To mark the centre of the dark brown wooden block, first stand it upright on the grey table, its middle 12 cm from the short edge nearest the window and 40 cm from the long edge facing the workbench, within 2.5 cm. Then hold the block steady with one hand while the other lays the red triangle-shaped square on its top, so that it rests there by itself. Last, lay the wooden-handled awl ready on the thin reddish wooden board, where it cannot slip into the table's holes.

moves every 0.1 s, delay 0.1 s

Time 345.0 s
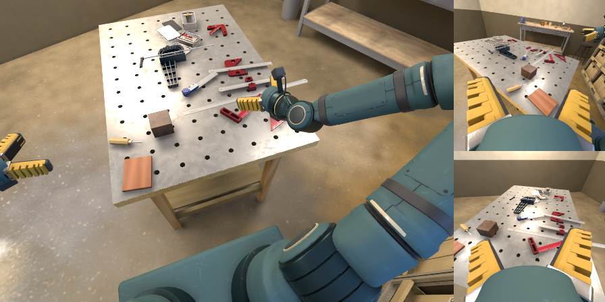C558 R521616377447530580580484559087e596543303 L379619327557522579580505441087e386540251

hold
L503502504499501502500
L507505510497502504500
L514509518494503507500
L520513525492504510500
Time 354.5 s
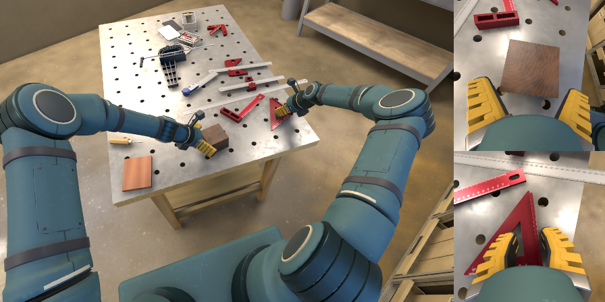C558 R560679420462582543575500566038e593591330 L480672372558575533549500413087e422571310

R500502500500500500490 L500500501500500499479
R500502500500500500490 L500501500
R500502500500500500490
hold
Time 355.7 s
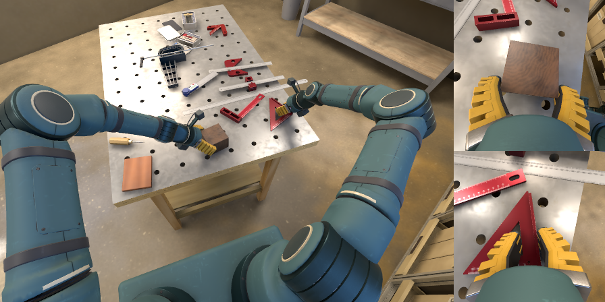C558 R561678420462582543575500566024e594591330 L480671372558574533549500413074e421572310

R500484501500500500490e503489496
R500470501500500500491e502479496
R500463500500500500491e502473494
R500468500500500500491
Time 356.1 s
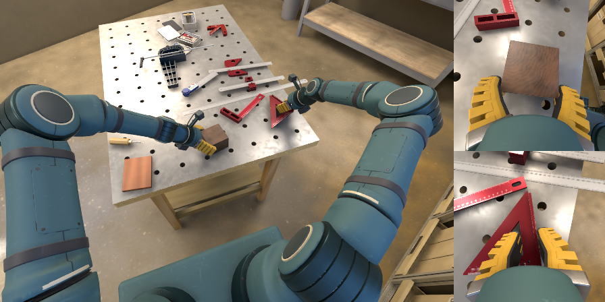C558 R561670420462582543575500566024e595584328 L480672372558574533549500413074e421572310

R500477500
R499488500
hold
hold
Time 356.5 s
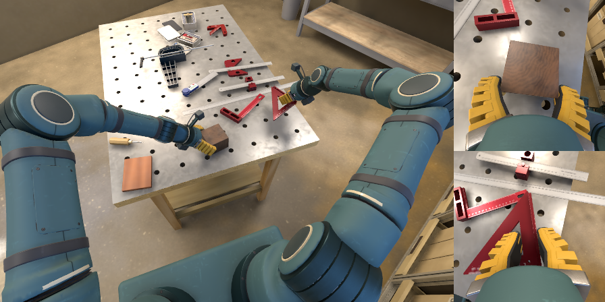C558 R560662420462582543575500566023e594579327 L480672372558574533549500413074e421572310

hold
R492499497500497500500
R482497492500493500500
R471495487499490500500
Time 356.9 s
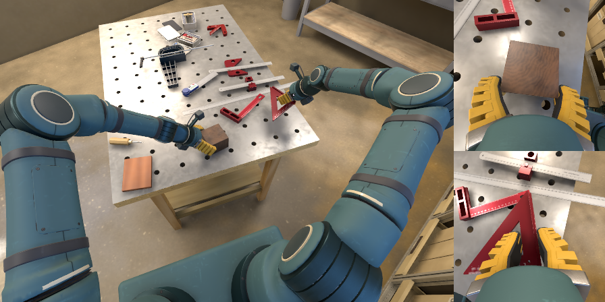C558 R555661417459582541570500571023e594578327 L480672372558574533549500413074e421572310

R462495483499487501500
R456495481500486501500e496496502
R453495479500486500500e494495503
R452495479499487500500
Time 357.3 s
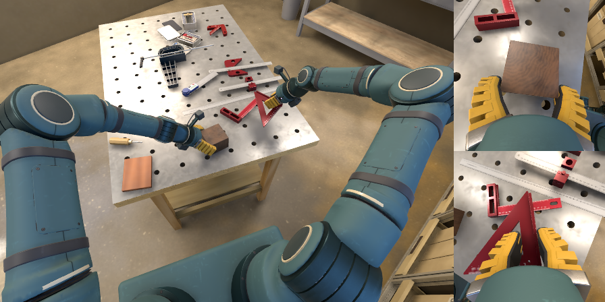C558 R539659410453582533557500582023e592575328 L480672372558574533549500413074e421572310

R452496479499488500500
R452497479499489501500
R453497479500490501500
R453497480500490500500e483494509
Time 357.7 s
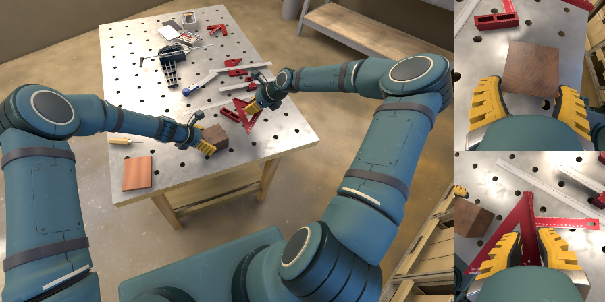C558 R519657401448582524543501590023e585571332 L480672372558574533549500413074e421572310

R453498479499490500500
R455499480499491500500
R458501481500492500500
R467508485500494500500
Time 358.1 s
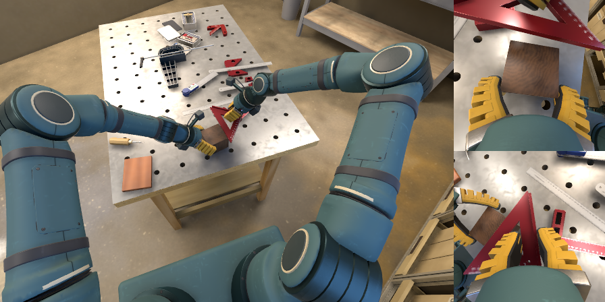C558 R499657392445582516530501595023e576569336 L480672372558574533549500413074e421572310

R478516489
R489516495500499501500
R496513498500499500518
R500507500
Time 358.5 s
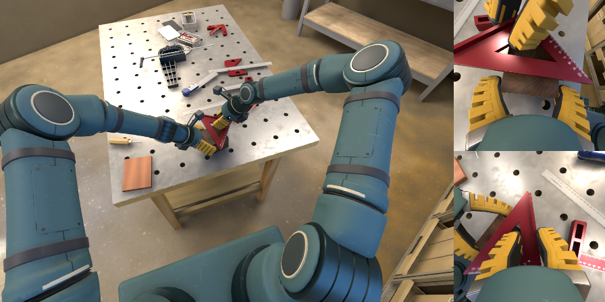C558 R493664389445582514527501596023e571572339 L480672372558574533549500413074e421572310

R500502500
hold
hold
hold
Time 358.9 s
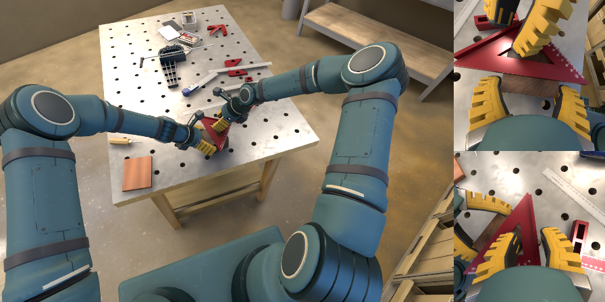C558 R493664389445582514526501596036e571572339 L480672372558574533549500413074e421572310

hold
hold
R501493500e504499498
R503484501
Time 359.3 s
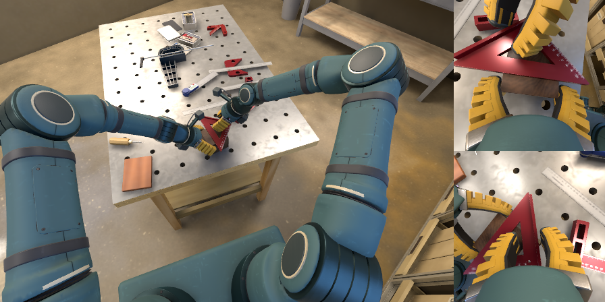C558 R493662389445582514527501596036e572572339 L480672372558574533549500413074e421572310

R512476503
R522473505 L500501500500500500510
R533472507
R537474508
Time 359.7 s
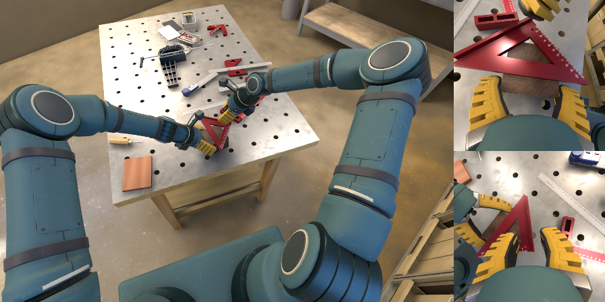C558 R504650391445582515527501596036e579566333 L480672372558574533549500413076e421572310

R539475510
R539476509e525497482 L499500500
R537477508e523498483 L494492497
R533480507 L487485494500499500460
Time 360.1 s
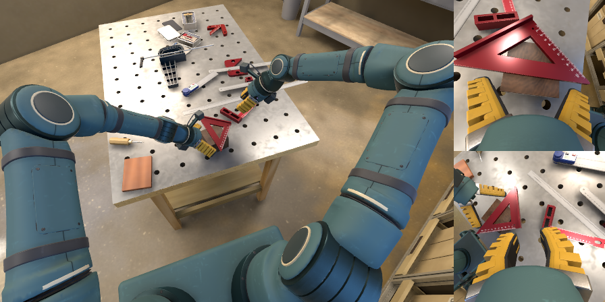C558 R518642394445582514527501596036e589564326 L479671372558574533549500413087e420571309

R525484506 L478480492500495500460
R515490504 L474482493499489500460
R506496502 L475488497499485500461
R503499501 L478496501499482500500
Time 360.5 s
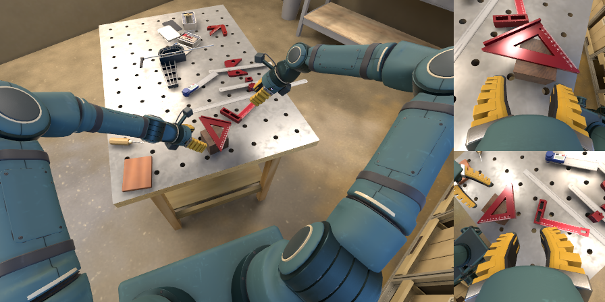C558 R526637396445582514527501596036e592563323 L469664369553575540561499421049e412565303

L480500502499481500500
L479500503499480499500
L479500502499481499500
L479500502499481500500
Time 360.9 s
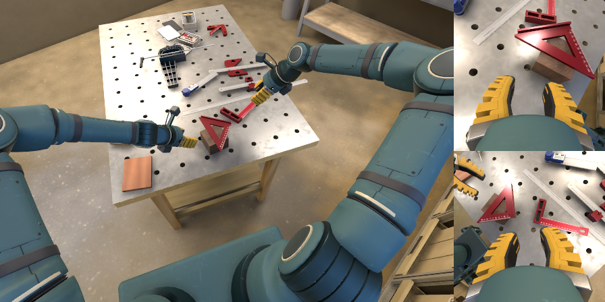C558 R526637396445582514527501596036e593563323 L461664370540575552581497441046e400571297

L481500502499480500500
L480500503499480500500
L480500503499481500500
L480500503499481499500
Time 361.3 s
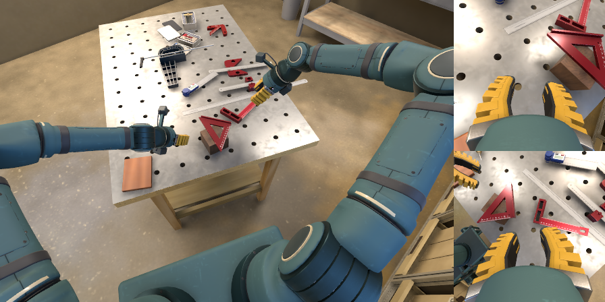C558 R526637396445582514527501596036e593563323 L451664371522576561596496471046e392577293

L480500502499481499500
L479500502499481500500
L480500502499480500500
L480501502498480500500
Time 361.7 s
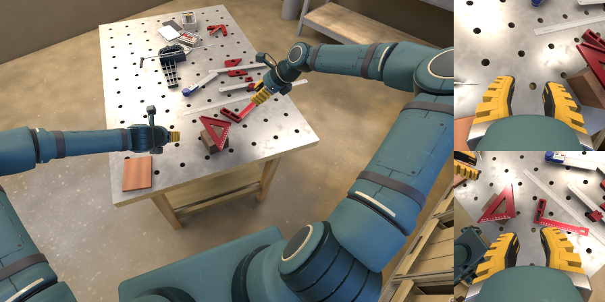C558 R526637396445582514527501596036e593563323 L442664372504577563600495500046e389580291

L480500502499481500500
L480499503499481500500
L479500502499481500500
L480500502499480500500
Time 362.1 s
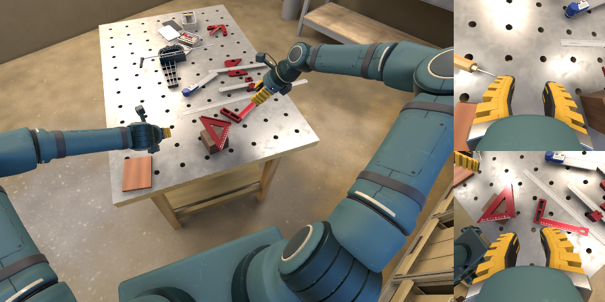C558 R526637396445582514527501596036e593563323 L433664373486578561596495528046e389581291

L480500502498480500500
L480500503498481500500
L479500503499481500500
L479500502499480500500
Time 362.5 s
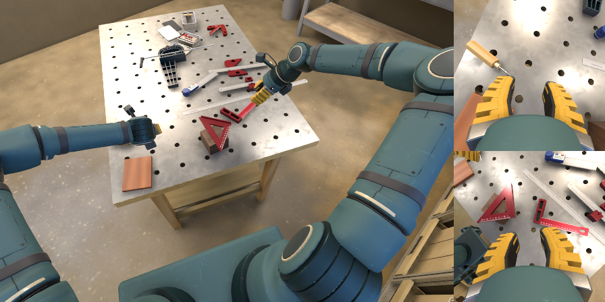C558 R526637396445582514527501596036e593563323 L425664374472580554586495551046e390582293

L480500502499480500500
L480500502499480500500
L480500502498481500500
L480500502498481500500
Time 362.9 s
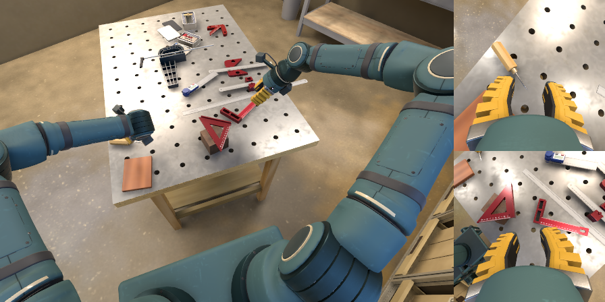C558 R526637396445582514527501596036e593563323 L416664375458581542567496574046e392584295

L480500502499480500500
L480499502499480500500
L480499502499481500500
L480500502499481500500
